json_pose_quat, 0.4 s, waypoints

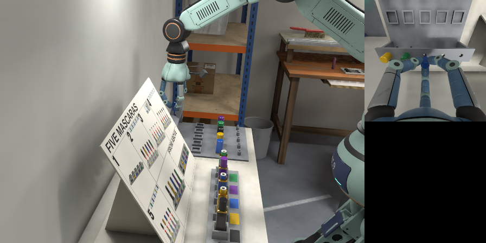R 586 -139 119, 0 0 -100, 48 87 0, 13, tips 0 -14 146, 12 7 146, -13 8 146. Base. Camera 430 977 559, 10 -91 -41, -99 -13 4
{"arm": {"position": [0.586, -0.139, 0.119], "rotation": [0.001, 0.250, 0.968, -0.002], "gripper": 0.013, "thumb": [0.000, -0.014, 0.146], "index": [0.012, 0.007, 0.146], "middle": [-0.013, 0.008, 0.146]}, "base": [0.000, 0.000, 0.000]}

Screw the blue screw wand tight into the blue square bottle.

{"arm": {"position": [0.574, -0.117, 0.195], "gripper": 0.001, "thumb": [0.000, -0.001, 0.140], "index": [-0.004, -0.003, 0.136], "middle": [0.004, -0.002, 0.136]}}
